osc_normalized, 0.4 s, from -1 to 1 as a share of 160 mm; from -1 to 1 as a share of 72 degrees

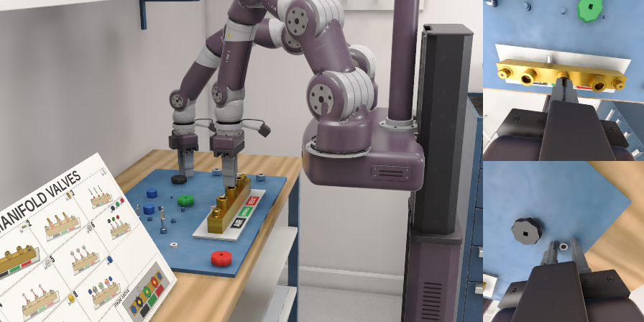R 551 -262 24, 0 0 -100, 66 -75 0, 29. L 343 -2 98, 0 0 -100, -8 -100 0, 7. Base. Camera -32 1356 590, 23 -93 -30, -97 -24 -2

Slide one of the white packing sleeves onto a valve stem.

[-0.002, 0.001, 0.001, 0.000, 0.000, 0.000, 0.75, -0.001, 0.000, -0.013, 0.000, 0.000, 0.000, 0.99, 0.000, 0.000, 0.000]
